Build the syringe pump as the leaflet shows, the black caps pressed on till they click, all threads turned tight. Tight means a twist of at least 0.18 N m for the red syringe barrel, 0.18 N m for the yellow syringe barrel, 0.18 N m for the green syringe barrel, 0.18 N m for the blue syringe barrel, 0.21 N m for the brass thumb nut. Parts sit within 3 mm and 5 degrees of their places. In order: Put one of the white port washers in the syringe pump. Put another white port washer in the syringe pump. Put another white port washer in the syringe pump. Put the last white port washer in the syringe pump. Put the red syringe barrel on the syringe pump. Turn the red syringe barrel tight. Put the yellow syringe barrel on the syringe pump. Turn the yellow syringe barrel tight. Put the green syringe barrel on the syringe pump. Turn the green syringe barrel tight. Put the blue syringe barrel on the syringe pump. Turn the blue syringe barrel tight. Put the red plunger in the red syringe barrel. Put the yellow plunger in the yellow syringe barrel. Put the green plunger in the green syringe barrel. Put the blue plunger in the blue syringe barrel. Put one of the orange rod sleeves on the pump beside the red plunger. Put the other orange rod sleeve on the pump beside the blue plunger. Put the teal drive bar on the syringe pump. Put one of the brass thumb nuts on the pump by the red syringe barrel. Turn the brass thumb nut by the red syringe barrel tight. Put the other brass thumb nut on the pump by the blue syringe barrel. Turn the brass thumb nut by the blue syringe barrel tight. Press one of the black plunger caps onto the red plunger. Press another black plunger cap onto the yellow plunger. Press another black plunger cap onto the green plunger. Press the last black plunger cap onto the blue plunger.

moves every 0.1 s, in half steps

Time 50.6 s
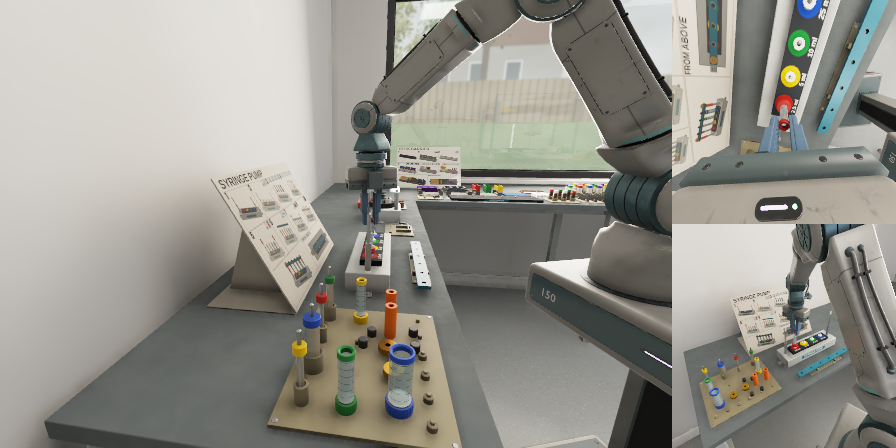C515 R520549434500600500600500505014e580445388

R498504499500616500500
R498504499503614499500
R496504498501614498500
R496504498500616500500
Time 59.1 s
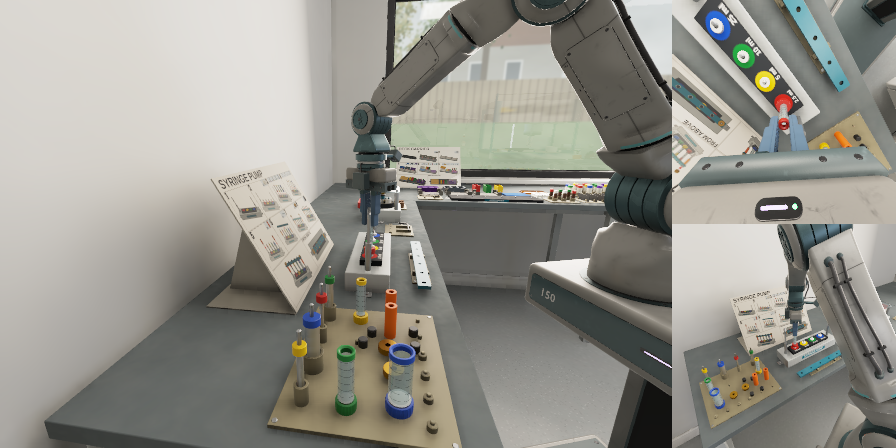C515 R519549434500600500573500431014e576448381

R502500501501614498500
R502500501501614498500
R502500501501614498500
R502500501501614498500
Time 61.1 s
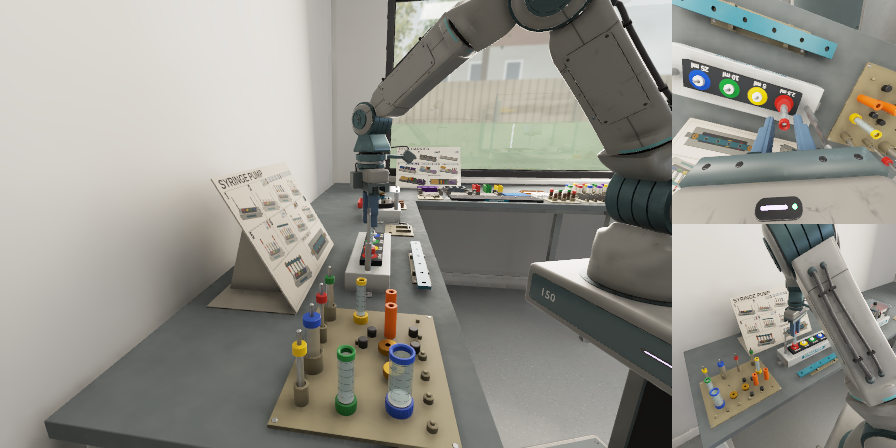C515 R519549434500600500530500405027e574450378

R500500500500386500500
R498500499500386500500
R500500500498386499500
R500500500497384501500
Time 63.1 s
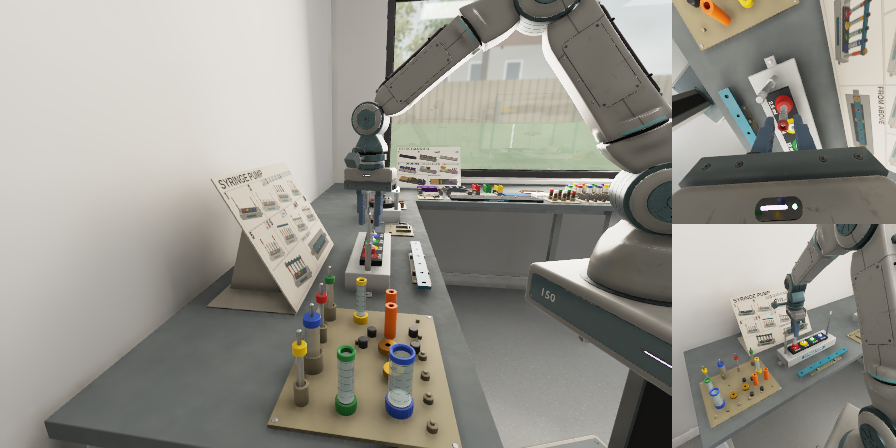C515 R519549434500600500406500534027e588443406

R500500500499430502500
R500500500500472500500
hold
R500500500500500500473
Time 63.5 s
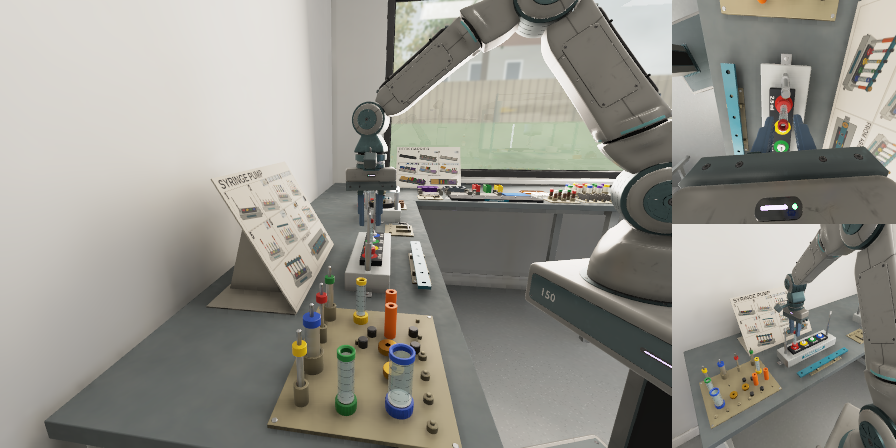C515 R519549434500600500400500503027e589444408

hold
hold
hold
R498500499500508500500
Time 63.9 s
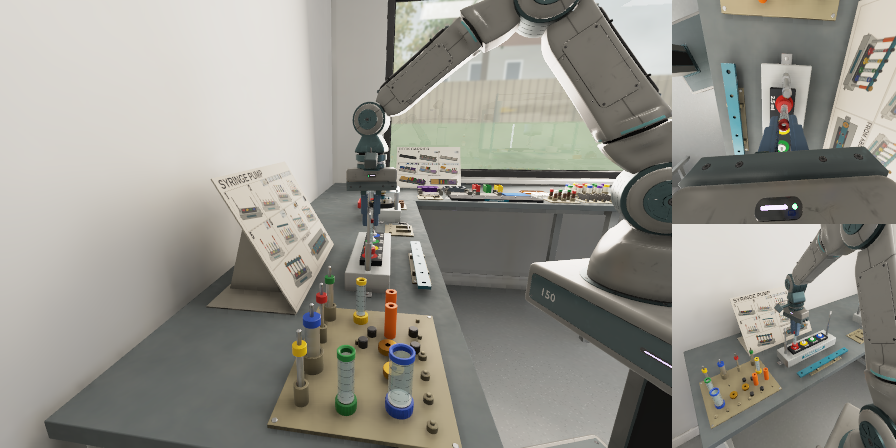C515 R520550434500600500400500503014e589443408

R498500499500546500500
R498500499500586500500
R498500499500608500500
R498500499501614498500
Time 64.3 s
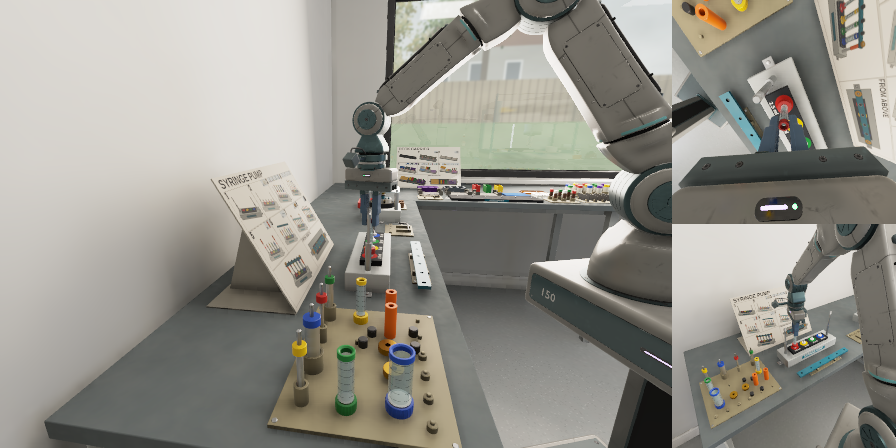C515 R520550434500600499418500558014e588443405

R497500501501616498500
R497500501503616499500
R497500501502614501500
R497500501502614501500
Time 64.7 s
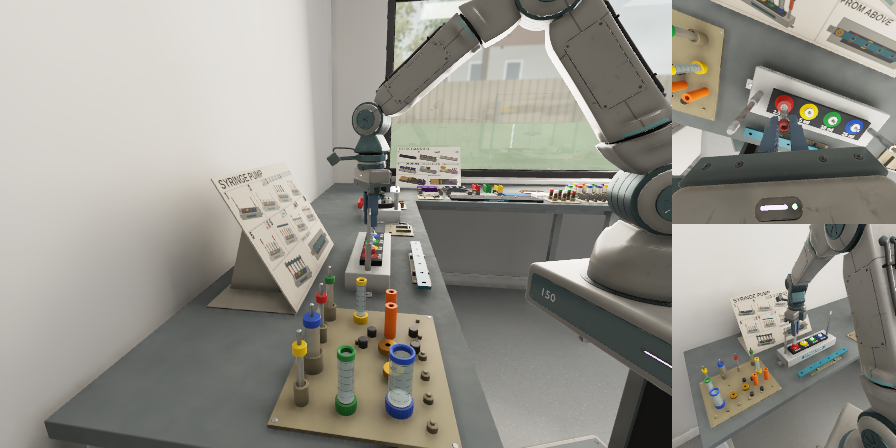C515 R520550434500600500485500599014e586443400

R497500501502616501500
R497500501501616498500
R497500501501616498500
R497500501503614499500
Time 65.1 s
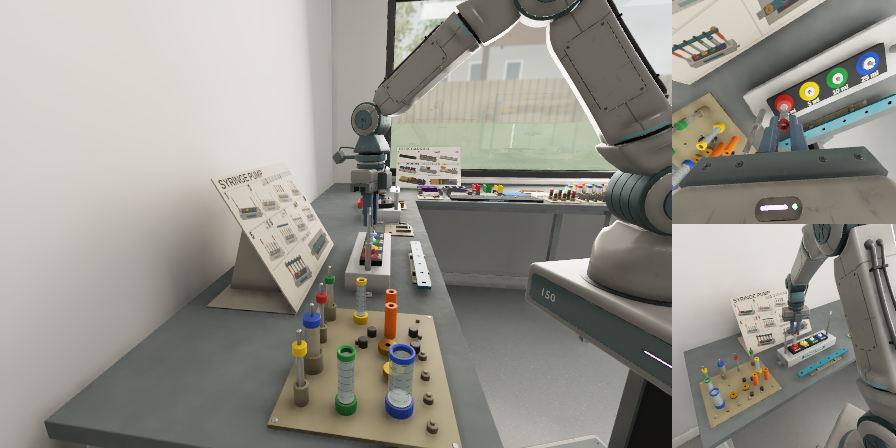C515 R520550434500600499561500579014e583444396

R497500501503614499500e484506466
R497500501503616499500
R497500501503616499500
R497500501502614501500
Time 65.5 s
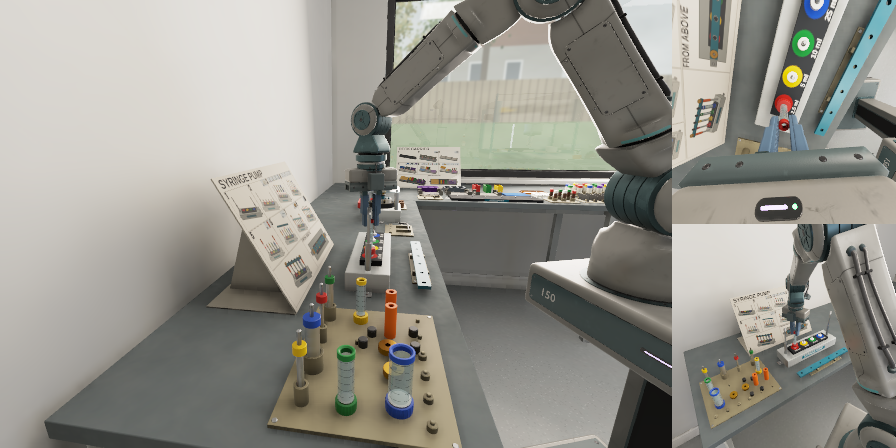C515 R520550434500600500599500512014e580445389

R499500502502614501500
R499500502503616499500
R499500502501616498500
R499498502501614498500
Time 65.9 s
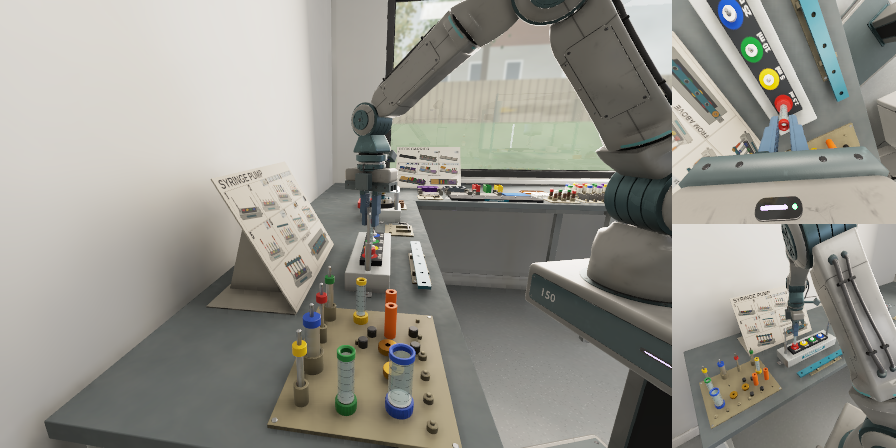C515 R520550434500600499577500437014e577447384

R499498502501614498500
R499498502501614498500
R499500502503614499500
R499498502503614499500
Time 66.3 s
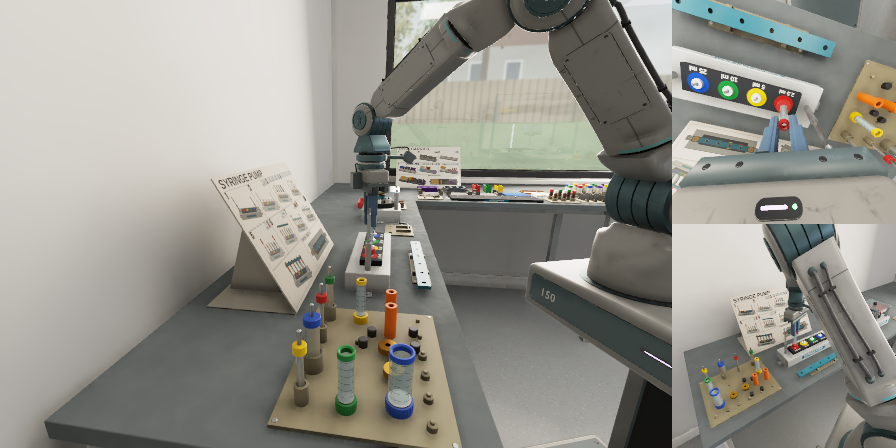C515 R520550434500600499518499402014e573450377

R499498502501614498500
R499498502501606498500
R499498502501568498500
R499498502503528499500
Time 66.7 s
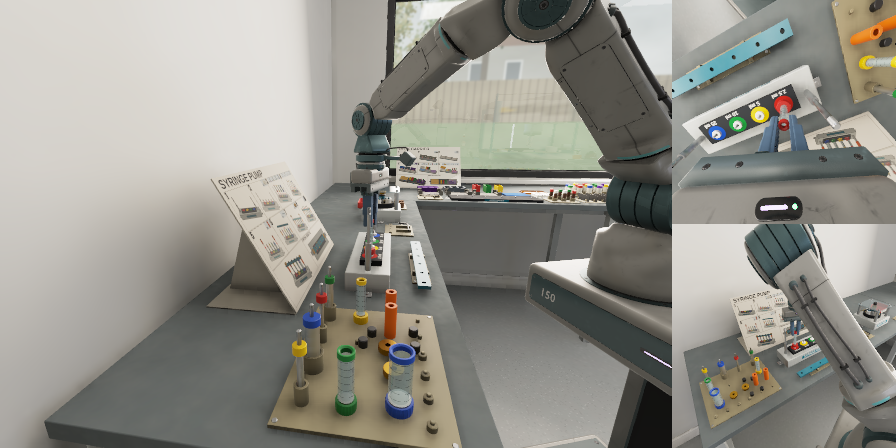C515 R520550434500600499450499413014e569454372

hold
hold
R499498502500498500525
hold
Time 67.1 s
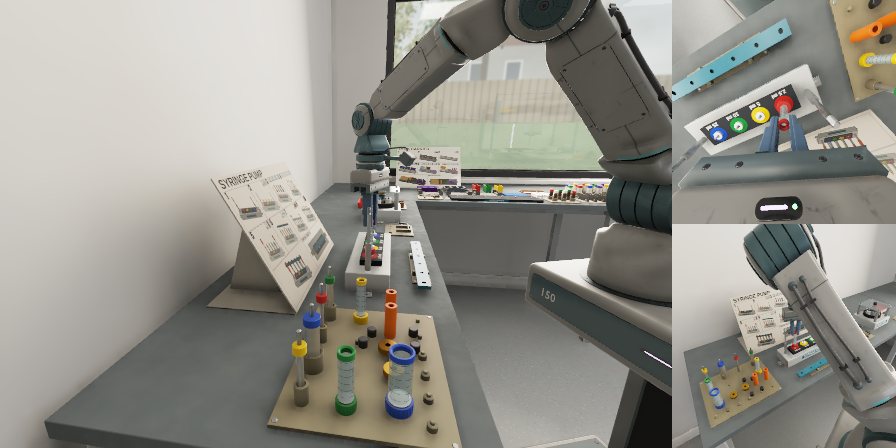C515 R519550434500600500449500414028e569455371

hold
hold
R501502498500494500500
R501502498500460500500
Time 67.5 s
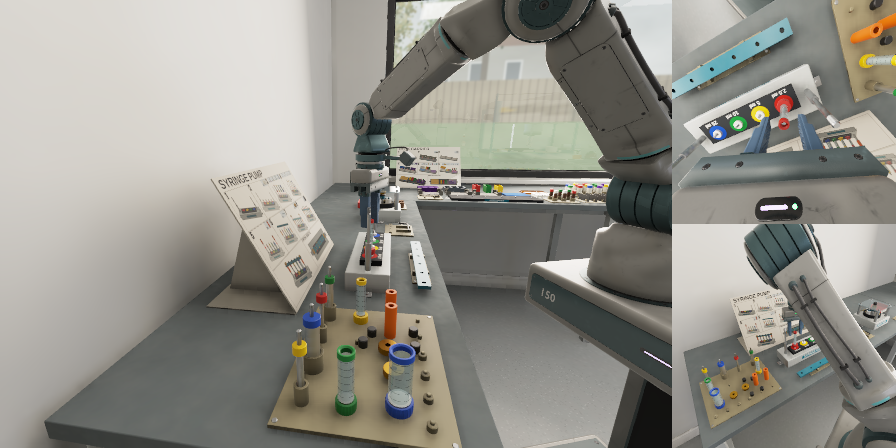C515 R519550434500600500453500412039e569454371

R502500501500422500500
R502498501499402502500
R500500500499398502500
R500500500499398502500
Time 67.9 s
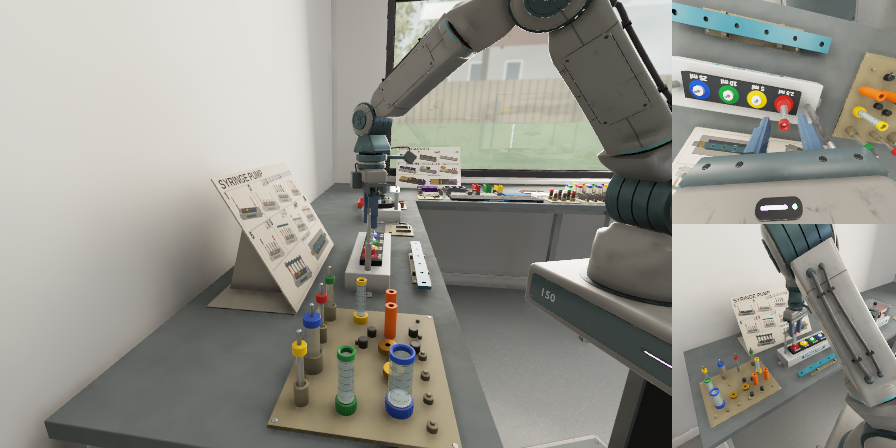C515 R520550434500600500510500400039e573451377

R500500500500398500500
R500506500500398500500
R498514499500398500500
R500524500497398501500
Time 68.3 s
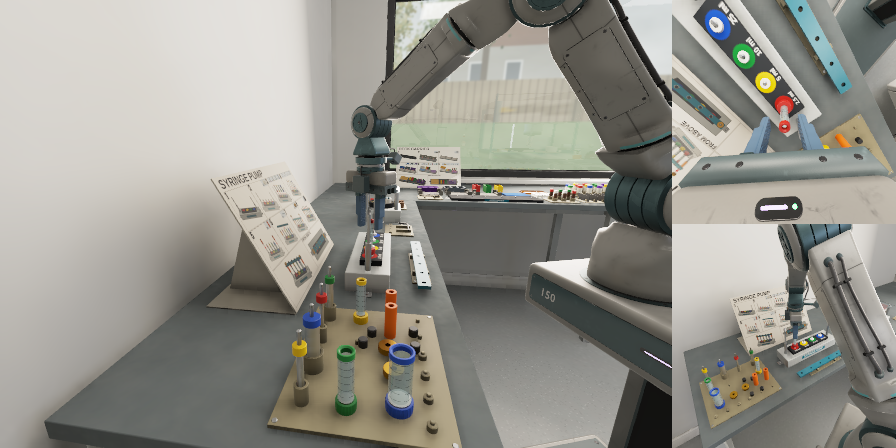C515 R519552434500600500579500439039e576448383

R500534500497398501500
R502542501500398500500
R501544498500398500500
R501542498500396500500
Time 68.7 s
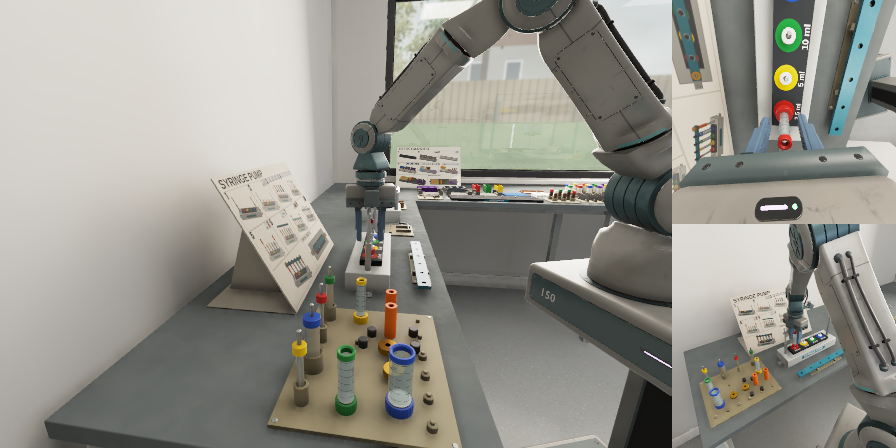C515 R520560434500600500600500507039e576449389

R500538500499404502500
R500530500499438502500
R500520500500476500461
R500510500
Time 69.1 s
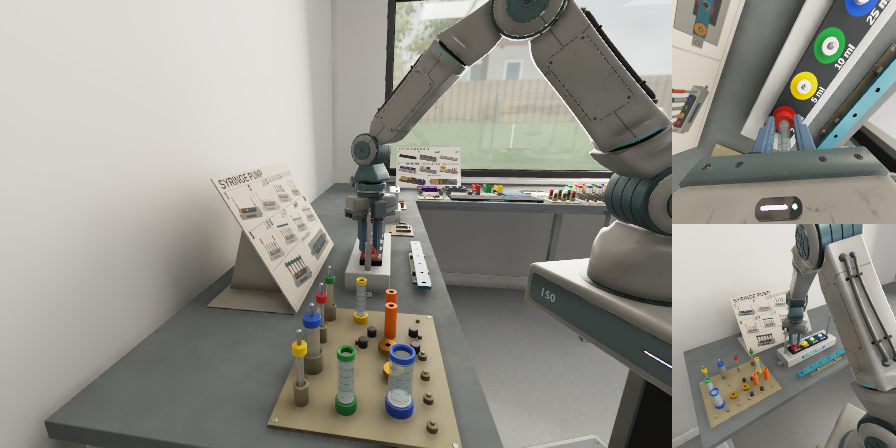C515 R520565434500600500591500542025e575450394

R500504500500500500500
hold
R500504500500506500500
R500504500500538500500
R500504500500570500500
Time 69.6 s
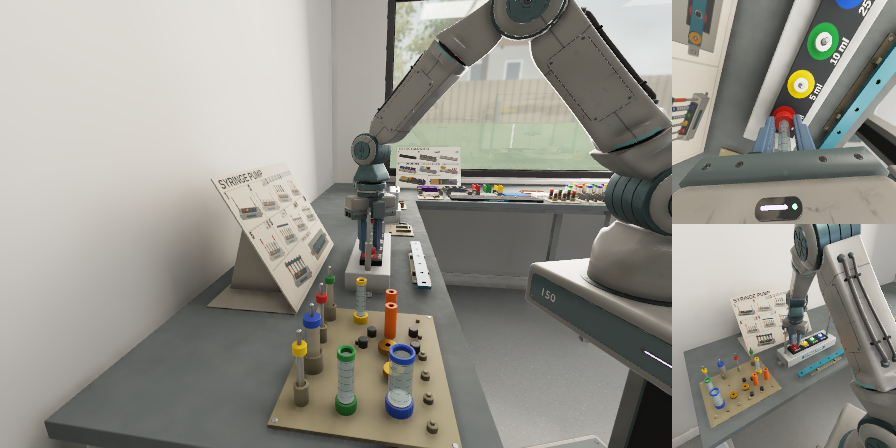C515 R520565434500600500594500534025e574450393

R500504500500590500500
R500504500500594500500
R498504499501596498500e479514464
R498504499501592498500
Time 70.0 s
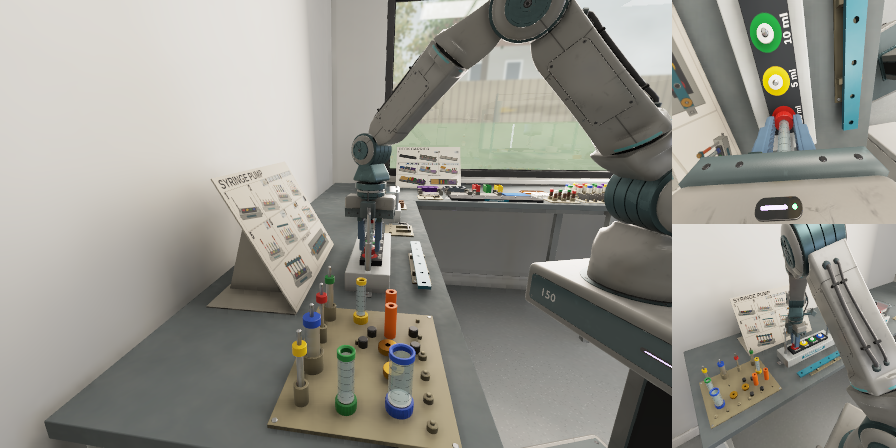C515 R520565434500600500594500465025e571452388

R498504499501582498500
R498504499500566500500
R500504500500546500500
R500504500500528500500
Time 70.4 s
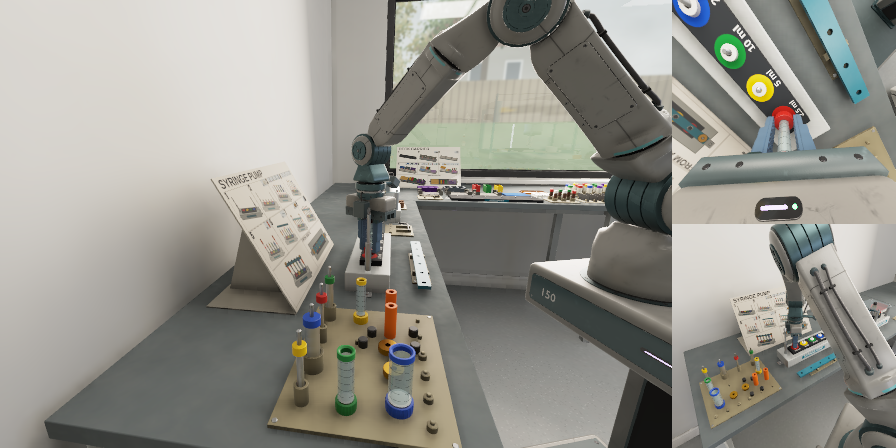C515 R520565434500600500575500434026e569454384

R500504500500514500500
hold
R500504500500504500500
hold
R500504500500504500514
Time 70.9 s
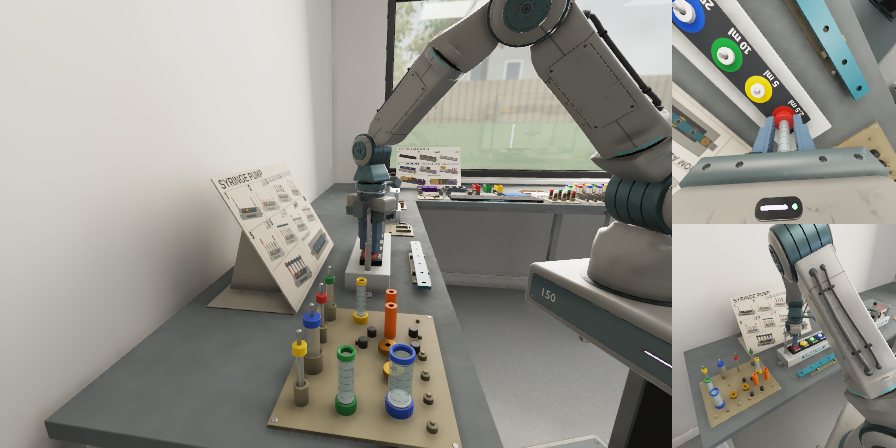C515 R520565434500600500572500430025e569454383

hold
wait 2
R500498500
hold
hold
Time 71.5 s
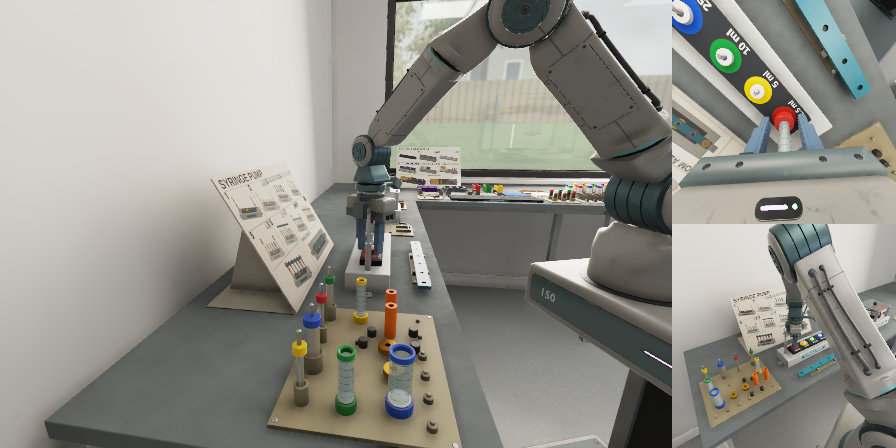C515 R520566434500600500570500429039e569454383

R500488500
R500472500
R500444500
R500422500
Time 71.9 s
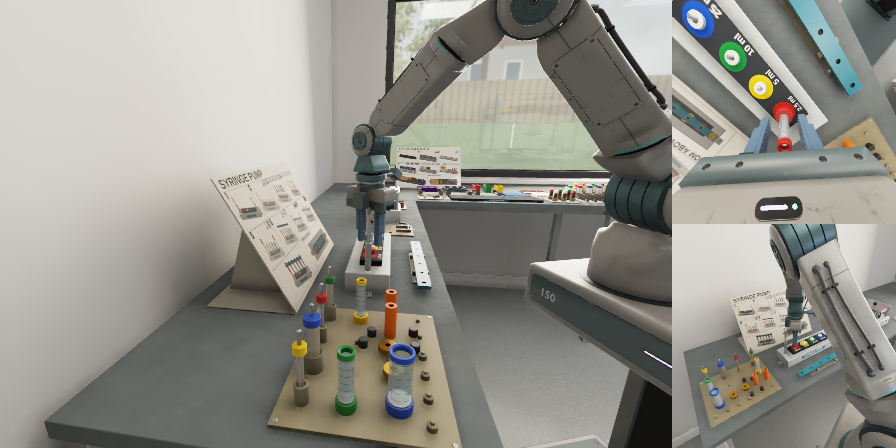C515 R520558434500600500570500429039e571452382

R499402502
R498396499500498500500
R499398493500490500500
R497406480500476500500
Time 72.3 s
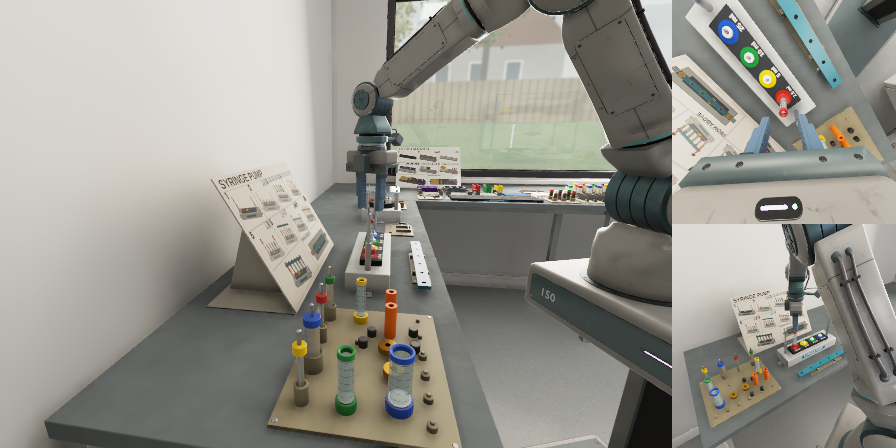C515 R519537433499600500574500432039e580445381

R493428462500452500500
R488454443498428499500
R486478429498410499500
R486494422500400500500
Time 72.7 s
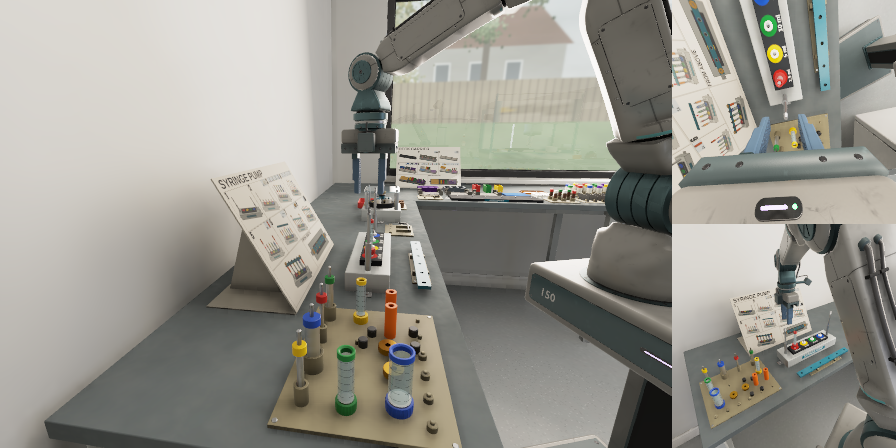C515 R517529421500600500598500479039e588440379

R486510417500396500500
R484522416500396500500
R485542419498400499500
R486560422498402499500
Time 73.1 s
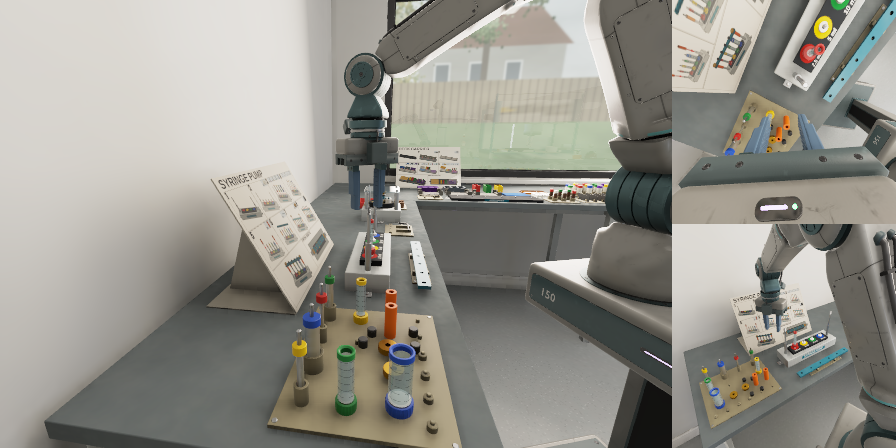C515 R514535404500600500587500549039e590439378

R485574426500406500500
R486580429499410502500
R489576433497414501500
R490568438498420499500
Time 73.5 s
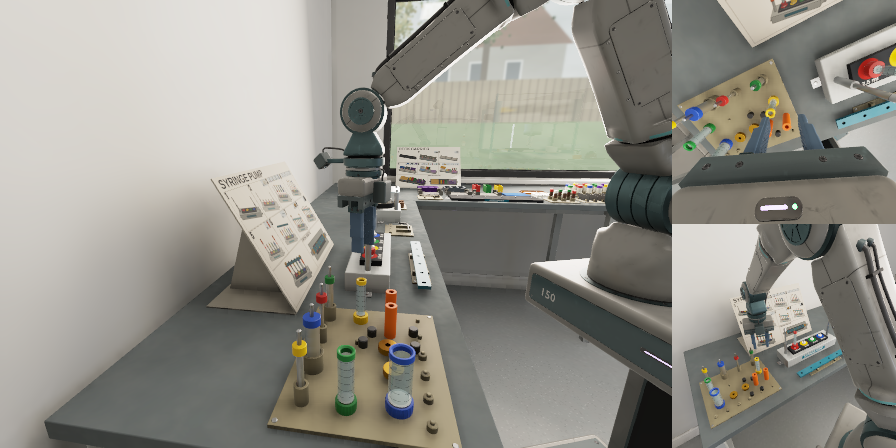C515 R512549392500600500548500588039e584442376

R492550452500440500500
R495532468499462502500
R499516486499482502500
hold
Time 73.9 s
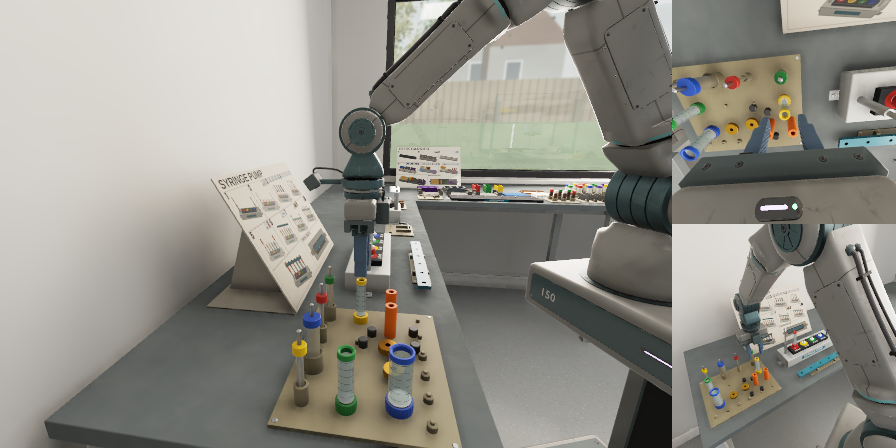C515 R511557384500600500518500598039e581445375

hold
R500498500500500500500
R499500502
R497508501
R499520502
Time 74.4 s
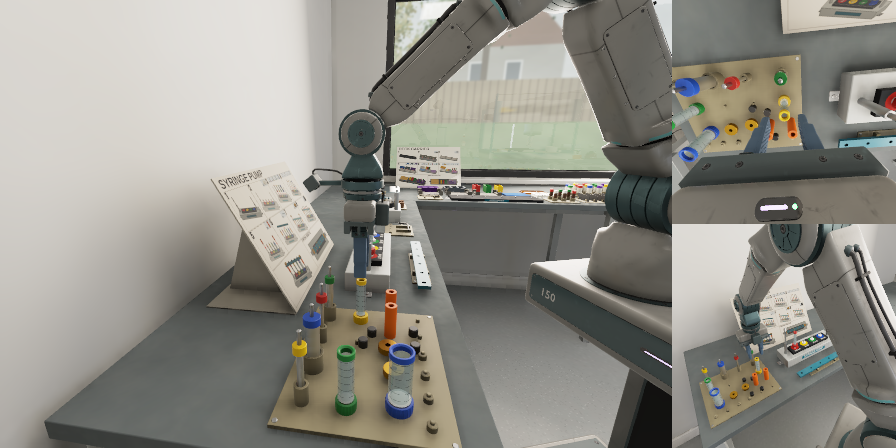C515 R510558384500600500517500598039e580445375

R499530502
R499532502
R500528500
R500520500
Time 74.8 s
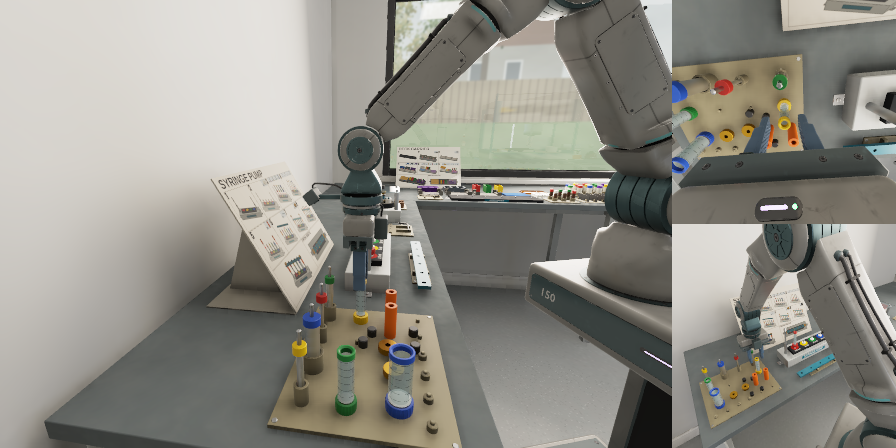C515 R510564384500600500517500598039e577447375

R502512501
hold
hold
R500500500500500500461
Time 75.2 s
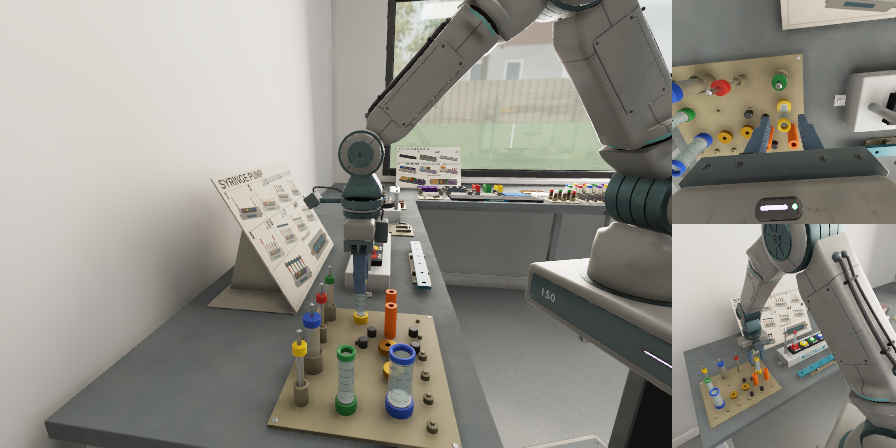C515 R510565385500600500518500598038e576448375

hold
hold
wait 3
R500486500
R500470500
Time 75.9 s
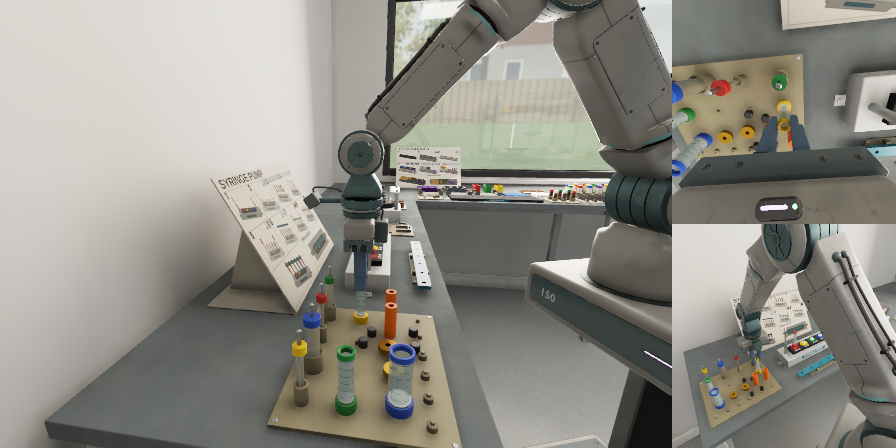C515 R510565385500600500518500598017e577448375

R501442503500496500500
R501420507500492500500
R502404522500476500500
R506402535500456500500
